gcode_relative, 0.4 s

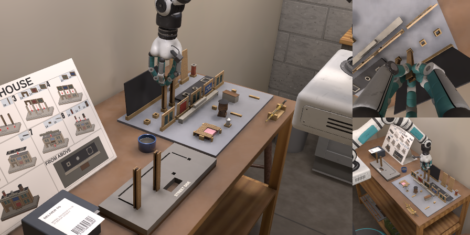R 670 -82 124, 4 0 -100, 100 2 4, 8, tips 0 -12 147, 12 -2 146, 6 10 146, -6 10 146, -12 -2 147. Base. Camera -16 952 690, 45 -74 -49, -84 -54 4

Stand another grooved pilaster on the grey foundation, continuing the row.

G91 G1 X-0.2 Y-0.2 Z20.8 A0.0 B0.0 C0.0 S0.0
M100 (index) -0.3 -1.2 1.0
M100 (middle) 0.4 0.4 1.3
M100 (ring) -0.2 0.4 1.3
M100 (little) 0.0 -1.2 1.3
